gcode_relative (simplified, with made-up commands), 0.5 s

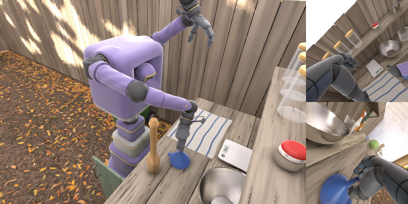R 550 -187 1003, -1 -2 -100, 12 -99 2, 34, tips 17 16 106, 26 66 106, 7 66 106. L 470 40 1462, 0 0 -100, -100 1 0, 83, tips 17 11 104, 26 -92 107, 7 -92 107. Camera 754 -744 1685, -47 67 -58, 82 58 0

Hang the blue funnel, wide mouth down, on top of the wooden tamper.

T1 G91 G1 X0.5 Y0.2 Z-22.1 A-0.2 B0.1 C-0.1 S33.4
T1 M100 (thumb) 0.2 -0.7 0.1
T1 M100 (index) 0.0 -1.9 0.1
T2 G91 G1 X0.4 Y-0.2 Z0.3
